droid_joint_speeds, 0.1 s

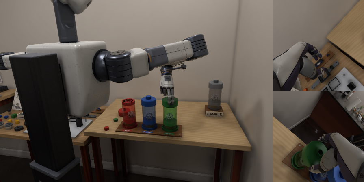R joints 100 39 -116 90 113 -104 -157, 472 -269 1013, 1 0 -100, -92 -40 0, 81, tips 15 1 125, 25 96 125, 7 97 125, -10 43 56, -22 41 51. L joints 119 91 -115 125 69 -62 39, 465 391 1093, 1 0 -100, -100 0 -1, 32, tips 15 -24 124, 24 -70 125, 6 -70 125, -10 -40 66, -22 -39 60. Torso joints 772. Base. Camera -494 -608 1391, 83 48 -30, 49 -87 -5

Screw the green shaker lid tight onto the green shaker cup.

[-0.03, 0.35, 0.06, -0.16, 0.71, 0.47, 1.41, 0.31, 0.000, 0.000, 0.000, 0.000, 0.000, 0.000, 0.000, 0.000, 0.000, 0.000, 0.000, 0.000, 0.000, 0.000, 0.000, 0.02, 0.02, 0.02, 0.01, 0.02, -0.03, -0.02, 0.67, 0.000, 0.000, 0.000, 0.000, 0.000, 0.000, 0.000, 0.000, 0.000, 0.000, 0.000, 0.000, 0.000, 0.000, 0.000, -0.008, 0.000, 0.000, 0.00]
